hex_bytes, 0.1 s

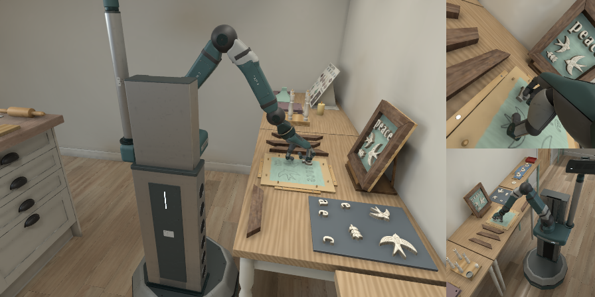R 332 558 1066, 2 100 2, 98 -1 -19, 28, tips 15 17 106, 16 77 106, 6 44 74. Base. Camera 1432, 0 42 91, 100 -1 0

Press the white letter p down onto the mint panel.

7F680379C800800800B39800800800800800800800800800800800800
